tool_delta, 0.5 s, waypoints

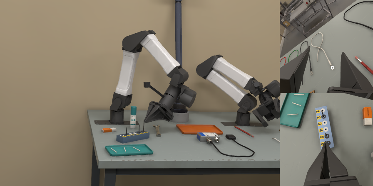R 52 451 1792, -48 77 -42, -66 -1 75, 2. L 570 420 1880, -1 38 -93, -73 63 26, 75. Camera 523, 1 19 98, 100 -6 0

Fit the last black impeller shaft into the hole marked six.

R496501505497501498498
